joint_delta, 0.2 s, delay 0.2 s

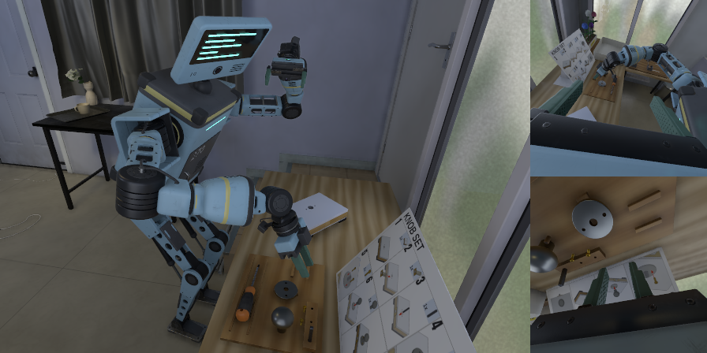R joints 125 64 -108 101 -111 58 51, 596 -387 102, 47 -3 -88, 9 100 1, 34. L joints 109 30 -29 116 -78 76 8, 411 40 491, 14 -92 -38, -99 -16 3, 110. Torso joints 388. Base. Camera 650 -1007 692, -24 85 -47, 96 29 3

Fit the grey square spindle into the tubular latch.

R484536518340642429191500 L505499500498501502501500 T498 B500500500
